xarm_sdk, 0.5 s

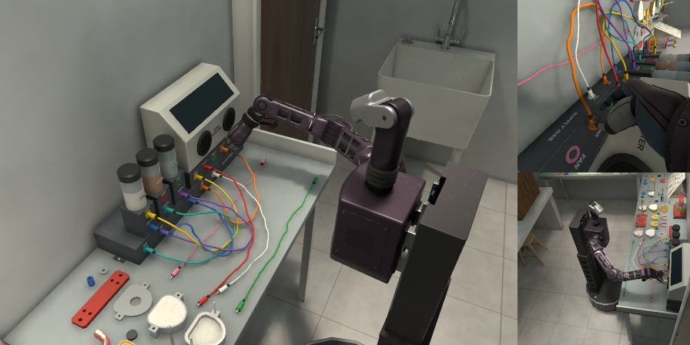R 640 -259 134, 62 -14 -77, -10 96 -26, 7, tips 13 26 104, 13 53 105, 6 36 60, -9 34 53, -18 32 48. Base. Camera -109 764 1012, 42 -67 -62, -85 -53 0
arm.set_servo_cartesian([639.8, -259.0, 133.6, -161.7, 35.4, -163.1])
arm.set_gripper_position(69)
arm.move_thumb(13.0, 25.7, 104.0)
arm.move_index(13.0, 53.3, 105.1)
arm.move_middle(5.5, 36.3, 60.3)
arm.move_ring(-8.7, 34.2, 52.6)
arm.move_little(-17.7, 32.3, 48.0)
base.move(0.0, 0.0, 0.0)

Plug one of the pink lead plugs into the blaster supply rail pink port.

arm.set_servo_cartesian([555.1, -266.0, 193.6, -167.3, 36.2, -176.5])
arm.set_gripper_position(104)
arm.move_thumb(12.6, 23.9, 104.6)
arm.move_index(12.6, 55.4, 105.8)
arm.move_middle(5.5, 36.3, 62.3)
arm.move_ring(-8.7, 34.3, 55.1)
arm.move_little(-17.3, 32.5, 49.8)
base.move(-0.3, 0.0, 0.0)
